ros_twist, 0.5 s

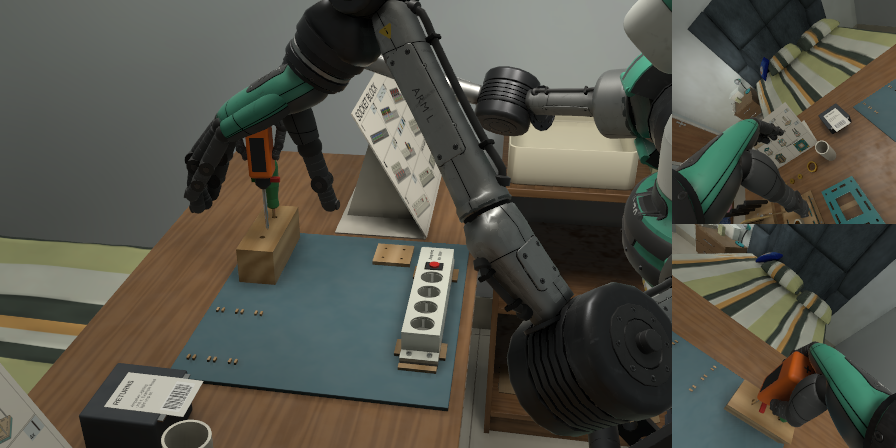R 704 -309 252, 3 10 -99, 100 7 3, 36, tips 14 20 124, 22 71 125, 6 71 126, -11 43 56, -22 42 51. L 497 299 462, 0 0 -100, -100 0 0, 96, tips 15 12 123, 21 -106 124, 4 -106 125, -13 -107 122, -28 -104 102. Base. Camera 286 948 775, 20 -87 -45, -98 -20 -3

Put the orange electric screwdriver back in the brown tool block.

right_twist: {linear: {x: 0.014, y: -0.010, z: -0.026}, angular: {x: 0.00, y: 0.00, z: -0.01}}
right_gripper: {position: 0.021}
right_thumb: {thumb_x: 0.000, thumb_y: 0.000, thumb_z: 0.000}
right_index: {index_x: 0.000, index_y: 0.000, index_z: 0.000}
right_middle: {middle_x: 0.000, middle_y: 0.000, middle_z: 0.000}
right_ring: {ring_x: 0.000, ring_y: 0.000, ring_z: 0.000}
right_little: {little_x: 0.000, little_y: 0.000, little_z: 0.000}
left_twist: {linear: {x: 0.000, y: 0.000, z: 0.000}, angular: {x: 0.00, y: 0.00, z: 0.00}}
left_gripper: {position: 0.096}
left_thumb: {thumb_x: 0.000, thumb_y: 0.000, thumb_z: 0.000}
left_index: {index_x: 0.000, index_y: 0.000, index_z: 0.000}
left_middle: {middle_x: 0.000, middle_y: 0.000, middle_z: 0.000}
left_ring: {ring_x: 0.000, ring_y: 0.000, ring_z: 0.000}
left_little: {little_x: 0.000, little_y: 0.000, little_z: 0.000}
cmd_vel: {linear: {x: 0.000, y: 0.000}, angular: {z: 0.000}}
